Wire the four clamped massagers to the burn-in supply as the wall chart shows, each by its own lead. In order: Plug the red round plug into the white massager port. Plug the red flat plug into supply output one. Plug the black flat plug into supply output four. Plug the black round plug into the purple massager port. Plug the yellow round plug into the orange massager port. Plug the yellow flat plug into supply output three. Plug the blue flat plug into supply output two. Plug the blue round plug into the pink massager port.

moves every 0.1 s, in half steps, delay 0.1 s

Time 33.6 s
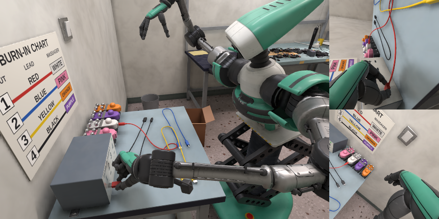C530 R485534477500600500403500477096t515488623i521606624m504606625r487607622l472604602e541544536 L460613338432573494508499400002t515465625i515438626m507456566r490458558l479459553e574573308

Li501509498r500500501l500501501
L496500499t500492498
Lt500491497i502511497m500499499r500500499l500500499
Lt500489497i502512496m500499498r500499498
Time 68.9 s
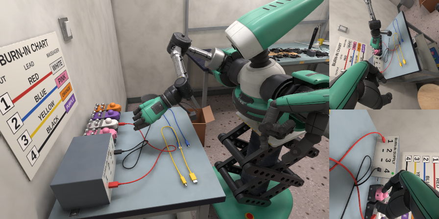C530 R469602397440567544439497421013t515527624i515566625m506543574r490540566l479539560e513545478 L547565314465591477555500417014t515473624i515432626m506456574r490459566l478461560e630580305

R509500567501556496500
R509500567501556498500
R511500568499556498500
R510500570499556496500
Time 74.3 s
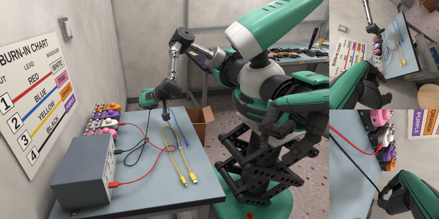C530 R476599434502570571400499504000t516536625i516557627m506545564r490542557l478541552e519534479 L547565314465591477555500417014t515473624i515432626m506456574r490459566l478461560e630580305

R489460503501444498500e514484571
R484484504500438500500t501510497i502490497
R484498504500436500500t501512497i502489497
R486498504499434502500t501513496i502488497m500500499r500501499l501500499
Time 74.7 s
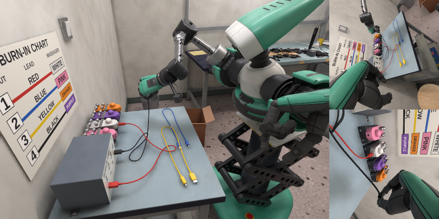C530 R473591434479570568405500470000t516536625i516557627m506545566r490542559l478541553e521532490 L547565314465591477555500417014t515473624i515432626m506456574r490459566l478461560e630580305

R486498504498434499500t501513496i502486496m500500498r500501498
R484500506498434499500t501513496i502484495l500501498
R481500507498436499500m500500498r500501498
R481502509500436500500
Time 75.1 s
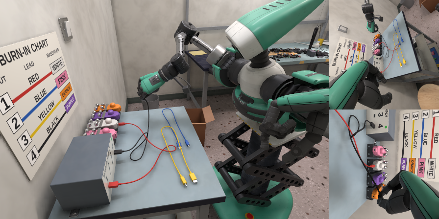C530 R468591434448570549432501427000t516537625i516557627m506545564r490543557l478542552e525538513 L547565314465591477555500417014t515473624i515432626m506456574r490459566l478461560e630580305

R481500509500434500500
R481502509498434499500
R480502511498434499500e525562568
R476502510498438499500
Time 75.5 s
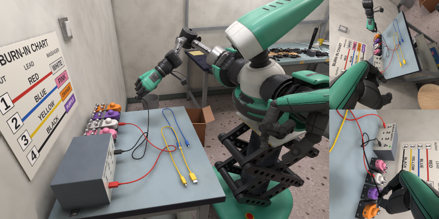C530 R464591434434570525466501406000t516537625i516557627m506545563r490543556l478542551e529546526 L547565314465591477555500417014t515473624i515432626m506456574r490459566l478461560e630580305

R467506507498446499500
R460510502498456499500
R458514502498470499500
R463512499498480501500
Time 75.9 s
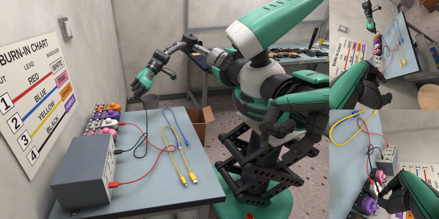C530 R457593434429571496506501400000t516537625i516557627m506545563r490543556l478542551e531555533 L547565314465591477555500417014t515473624i515432626m506456574r490459566l478461560e630580306

R479508500
R494502500500496500500t501510497i502489497
R500500500t500507498i501491498m500500501r500500501l501500501
Rm500500502r500499502l501499502
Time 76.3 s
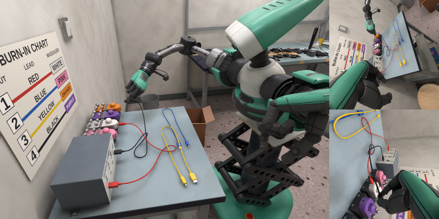C530 R454594434430571491513500401000t516537625i516557627m506545563r490543556l478542551e530556532 L547565314465591477555500417014t515473624i515432626m506456574r490459566l478461560e630580306

Rt500509497m500500503
Rr500499502
hold
hold
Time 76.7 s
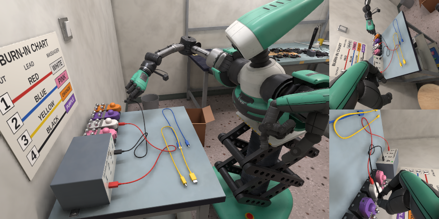C530 R453594434430571491513500401000t516535625i516556627m506545566r490542558l479541553e529556532 L547565314465591477555500417014t515473624i515432626m506456574r490459566l478461560e630580306

hold
hold
hold
hold
R498522499
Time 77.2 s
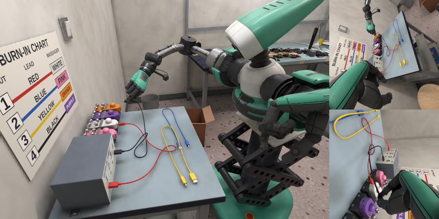C530 R454594434430571491513500401000t516535625i516556627m506545566r490542559l479541553e529556532 L547565314465591477555500417014t515473624i515432626m506456574r490459566l478461560e630580306

R496546501
R494568500499502502500t501511497m500499501l500500501e494512498
R489572501t501510497e491512495
R486562498e486512490
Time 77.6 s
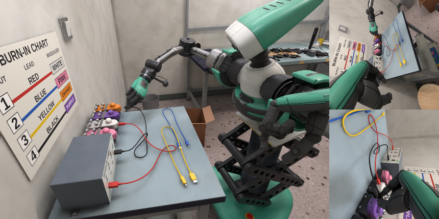C530 R452606434429570492512500401000t515535625i516556627m506544567r490542559l478541554e528559531 L547565314465591477555500417014t515473624i515432626m506456574r490459566l478461560e630580305

R482544499e487508488
R488524498e490504491
hold
hold
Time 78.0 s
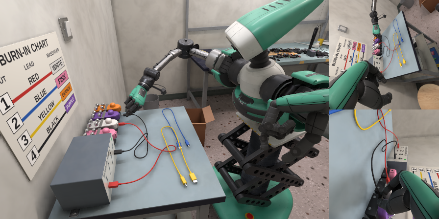C530 R450612434429570492512500401000t515535625i516556627m506544567r490542559l478541554e526560530 L547565314465591477555500417014t515473624i515432626m506456574r490459566l478461560e630580305

hold
hold
hold
hold
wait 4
